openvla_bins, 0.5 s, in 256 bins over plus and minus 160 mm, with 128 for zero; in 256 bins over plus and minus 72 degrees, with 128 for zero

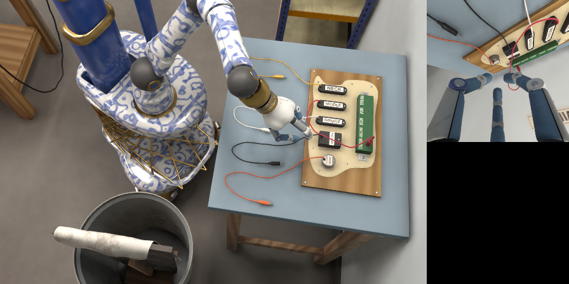R 237 -24 1117, 67 46 58, 72 -59 -37, 25, tips 0 -21 146, 18 10 146, -18 10 147. Base. Camera 1163, -3 -39 -92

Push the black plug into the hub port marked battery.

75 156 156 195 167 168 45 128 128 128 128 128 128 128 128 128 128 128 128
